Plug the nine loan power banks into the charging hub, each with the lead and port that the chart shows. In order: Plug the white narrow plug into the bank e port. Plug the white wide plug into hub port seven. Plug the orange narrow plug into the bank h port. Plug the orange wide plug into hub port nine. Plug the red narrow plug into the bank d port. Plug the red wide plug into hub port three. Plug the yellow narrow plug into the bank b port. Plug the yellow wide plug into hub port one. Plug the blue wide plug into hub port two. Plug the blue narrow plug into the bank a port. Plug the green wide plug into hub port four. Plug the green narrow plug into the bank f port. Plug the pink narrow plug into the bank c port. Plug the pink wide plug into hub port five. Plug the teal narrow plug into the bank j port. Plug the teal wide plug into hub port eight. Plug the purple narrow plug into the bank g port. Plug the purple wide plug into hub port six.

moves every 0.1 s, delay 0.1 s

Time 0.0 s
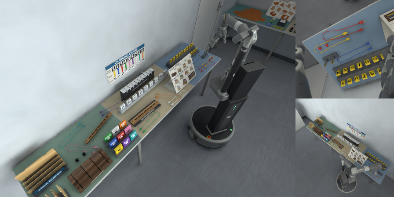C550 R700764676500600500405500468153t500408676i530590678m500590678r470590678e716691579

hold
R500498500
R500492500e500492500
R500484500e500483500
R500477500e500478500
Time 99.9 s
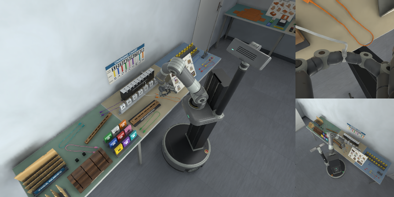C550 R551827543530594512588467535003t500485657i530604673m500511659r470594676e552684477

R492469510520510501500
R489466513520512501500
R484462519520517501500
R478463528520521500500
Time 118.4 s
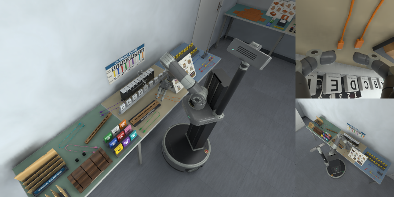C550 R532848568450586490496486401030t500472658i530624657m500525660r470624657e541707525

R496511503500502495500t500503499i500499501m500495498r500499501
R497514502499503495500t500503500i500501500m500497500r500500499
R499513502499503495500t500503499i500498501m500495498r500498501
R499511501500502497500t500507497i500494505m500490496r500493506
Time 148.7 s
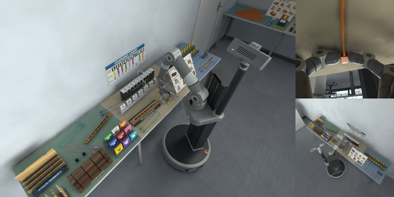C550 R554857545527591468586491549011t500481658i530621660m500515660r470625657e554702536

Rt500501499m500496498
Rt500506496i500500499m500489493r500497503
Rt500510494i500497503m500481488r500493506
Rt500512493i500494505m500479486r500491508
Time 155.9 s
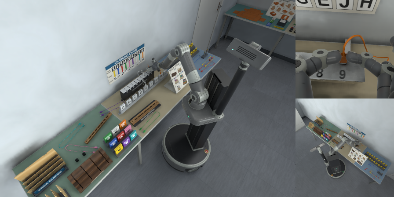C550 R506818637437557552564502577008t500481659i530594676m500513661r470595677e572699546

R500503500t500509495m500487493
R500504499t500510494m500485491
Rt500512493m500483489
Rt500513492m500481488
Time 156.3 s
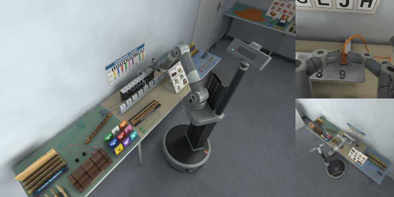C550 R506818638437557552564502577008t500482659i530594676m500513661r470594677e572700547

Rt500514492m500479487
Rt500515491m500477485
R500503499499500499500
R500502499495500494500
R501501498492500490500
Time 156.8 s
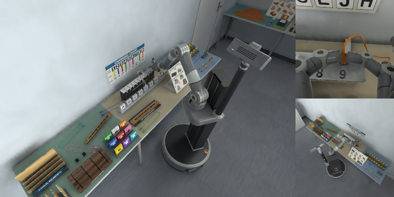C550 R506818637437559551564502577008t500482659i530594676m500513661r470594677e572700547

R501502498492501491500
R501502499494501494500e516498507
R501501500496501496500
R501502499496500497500e510501505
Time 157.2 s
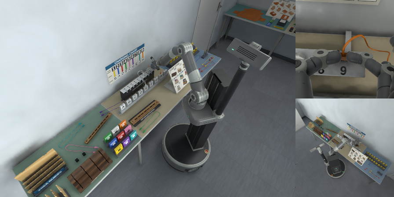C550 R506818637445571545565502576008t500482659i530594676m500513661r470594677e578697548

R501502498496500496500
R501502500497501496500e503501502
R500502502496501496500
R501502501495500494500
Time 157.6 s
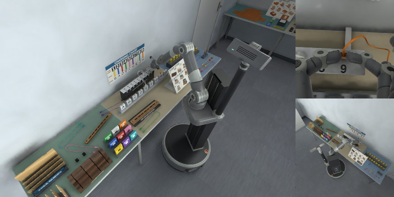C550 R507818637449575542566503575008t500482659i530594676m500513661r470594677e581697549

R500502500494500493500e464503483
R501502499494501493500
R502505499
R501507499
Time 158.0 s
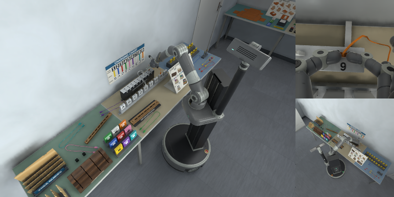C550 R507819637456583536567503575008t500482659i530594676m500513661r470594677e568698543

R502509500
R501510500
R500511500
R500512500
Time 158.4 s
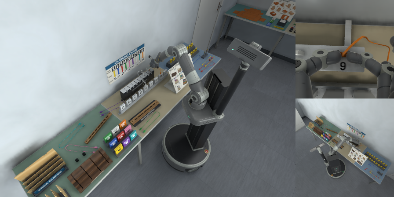C550 R507820637457583536567502574008t500482659i530594676m500513661r470594677e567699543

R500510500
R501510500
hold
R500511500
hold
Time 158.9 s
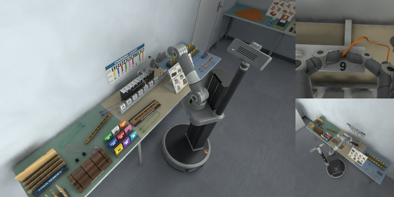C550 R507821637457583536567503574008t500481659i530594676m500513660r470594677e567699543

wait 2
R500505500
R501500500
R500499500
R500498500
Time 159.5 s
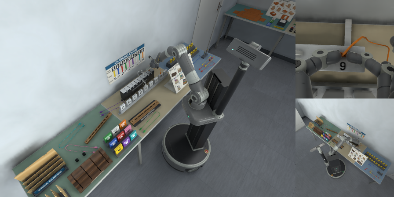C550 R507821637457583536567503574008t500481659i530594676m500512661r470594677e567699543

Rt500513493i500499501m500481489r500499500
R500498500t500509495i500497501m500487493r500498501
Ri500498501m500488493r500499500
R500498500t500510494i500499500m500486492r500501500
Rt500512493i500502499m500483490
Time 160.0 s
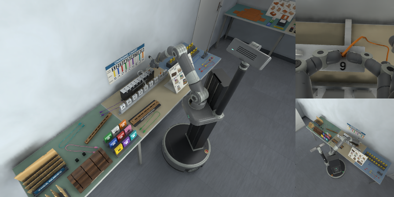C550 R507820637457583536567503574008t500482659i530592677m500512661r470593677e566699543

Rt500510494i500501500m500485491
Rt500511493i500501500m500483490
Rt500510494i500504499m500485491r500503498
R500500500t500505496i500515492m500493495r500515492
Rt500500498i500524486m500502498r500524486
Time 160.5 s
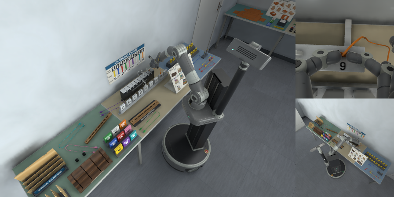C550 R507820637457583536567503574008t500482659i530595677m500513661r470594677e566699543

Rt500498499i500520488m500506499r500522486
R500499499t500497499i500516489m500507499r500516489
R501497499i500508493m500505500r500510492
Rt500499500i500506495m500502500
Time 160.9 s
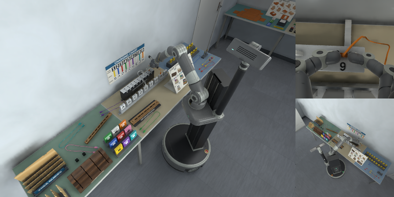C550 R507820637457583536567502574013t500480658i530618663m500517660r470618662e566699542

R500499500i500505496
hold
hold
hold
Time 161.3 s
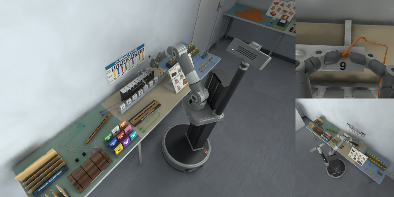C550 R507819637457583536567503574017t500479658i530623658m500519660r470625657e566699542

hold
hold
hold
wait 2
R508492493
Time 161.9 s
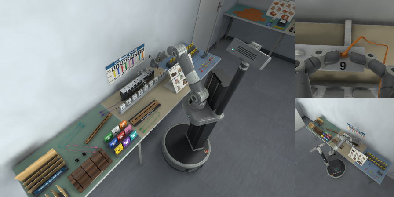C550 R507819637457583536567503574016t500479658i530625657m500519660r470625657e566699542

R516483487500501500500
R522471482499502501500
R524464479498502501500
R522457481498501501500
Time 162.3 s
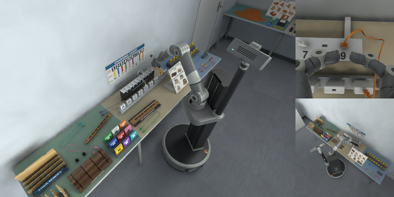C550 R513812632457583536568503573016t500479658i530625657m500519660r470625657e571691537

R518451485
R511448491500499499500
R505450496501498498500
R501458499
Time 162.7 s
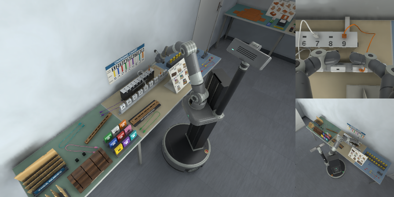C550 R521791625456582536568504573016t500479658i530625657m500519660r470625657e578680523

R500469500500499498500
R500483501
hold
hold
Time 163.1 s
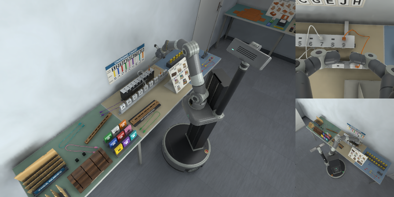C550 R521778625458583536567502574016t500479658i530625657m500519660r470625657e580676516

hold
hold
B500500505
B500500513
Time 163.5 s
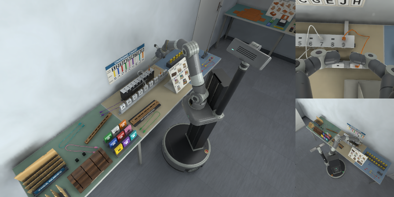C550 R521778625458583536567502574016t500479658i530625657m500519660r470625657e580676516

B500500523
R499499499 B500500532
B500500540
R499500499 B500500548
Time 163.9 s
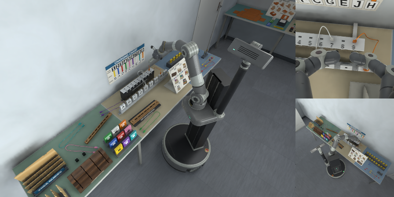C550 R510778616455583532561502579016t500479658i530625657m500519660r470625657e578676514

B500500555
B500500562
R500500499 B500500568
B500500573
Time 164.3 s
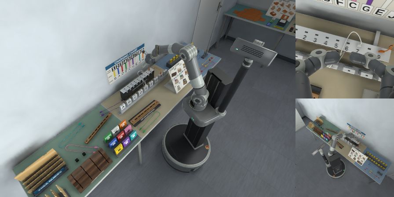C550 R489778594450583524546502589016t500479658i530625657m500519660r470625657e574676506

B500500575
B500500579
B500500580
R500499499 B500500580
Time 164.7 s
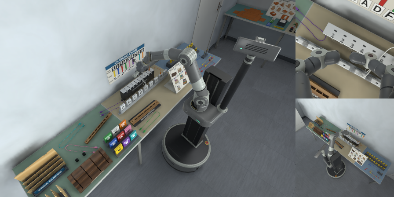C550 R468778560446583512524502597016t500479658i530625657m500519660r470625657e571676494

B500500580
B500500579
R500500500 B500500576
B500500572
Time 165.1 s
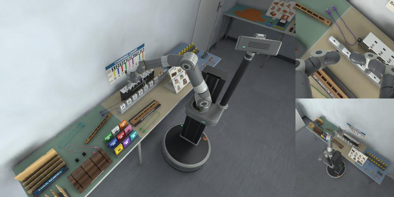C550 R455778520445583499500502600016t500479658i530625657m500519660r470625657e571676481

B500500566
B500500561
B500500554
R500500501 B500500547
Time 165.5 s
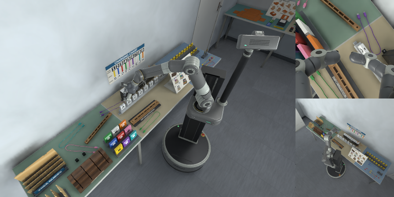C550 R451778486446583488481502598016t500479658i530625657m500519660r470625657e573676470

B500500539
R500500501 B500500531
B500500522
R500500501 B500500512
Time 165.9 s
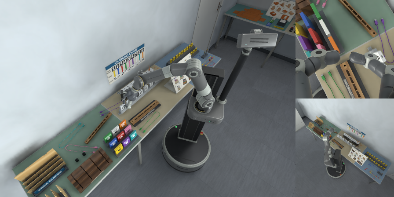C550 R452778467448583482470502595016t500479658i530625657m500519660r470625657e576676464

R500500502 B499500502
B496500492
B490500481
B483500471
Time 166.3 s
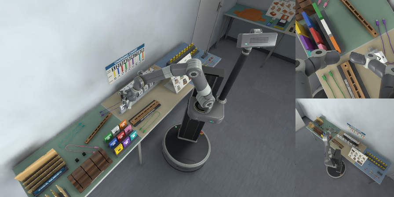C550 R453778469448583482470502595016t500479658i530625657m500519660r470625657e576676464

R500499503 B477501460
R500499502499500500500 B473501451
R500500502 B468502444
B464502437
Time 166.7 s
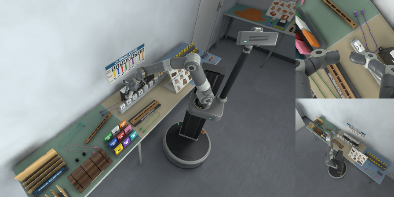C550 R455778501446583488483502598016t500479658i530625657m500519660r470625657e577676479

B460502431
R501499501 B457503426
B456503422
B455503422
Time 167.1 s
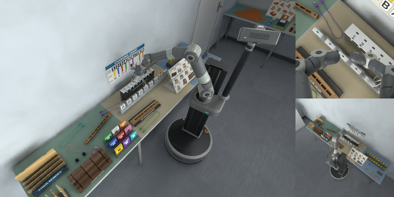C550 R469778555445583500504502600016t500479658i530625657m500519660r470625657e582676505

B455503423
B456503424
B457503426
B460503431
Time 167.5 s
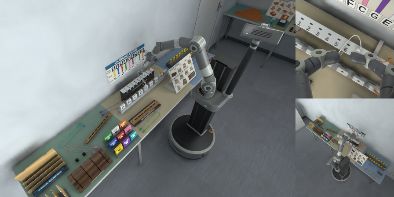C550 R497778607446583513528503596016t500479658i530625657m500519660r470625657e595676533

B463502437
B467502444
B472502451
R499500499 B477501460
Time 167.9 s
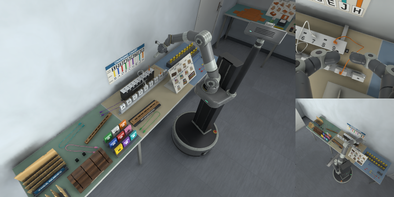C550 R527778644449583523545503589016t500479658i530625657m500519660r470625657e611676553

R499500498 B483501472
B489501481
R499500499 B495501491
R498500498 B499501495
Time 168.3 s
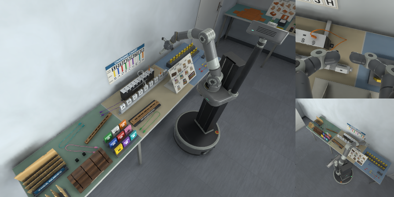C550 R542778657451583527552503585016t500479658i530625657m500519660r470625657e619676561

B501501489
R500500500 B501501479
R502500502 B500501470
B500501462
